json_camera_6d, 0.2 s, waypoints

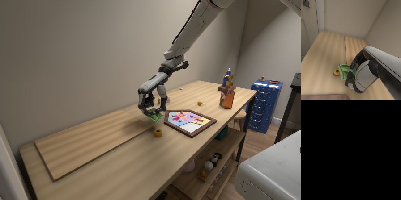R 14 67 690, 8 99 13, -94 12 -32, 2, tips 25 48 154, 26 80 157, 9 62 96, -14 59 85, -31 57 77. Base. Camera 387, -1 -93 -36
{"arm": {"position": [0.014, 0.067, 0.690], "rotation": [0.333, 0.095, -0.938, -0.940, 0.117, -0.322], "gripper": 0.002, "thumb": [0.025, 0.048, 0.154], "index": [0.026, 0.080, 0.157], "middle": [0.009, 0.062, 0.096], "ring": [-0.014, 0.059, 0.085], "little": [-0.031, 0.057, 0.077]}, "base": [0.000, 0.000, 0.000]}

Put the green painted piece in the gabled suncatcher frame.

{"arm": {"position": [0.044, 0.068, 0.691], "rotation": [0.566, 0.067, -0.822, -0.808, 0.242, -0.537], "gripper": 0.000, "thumb": [0.025, 0.050, 0.154], "index": [0.026, 0.078, 0.156], "middle": [0.009, 0.063, 0.096], "ring": [-0.014, 0.059, 0.084], "little": [-0.030, 0.057, 0.077]}, "base": [0.000, 0.000, 0.000]}
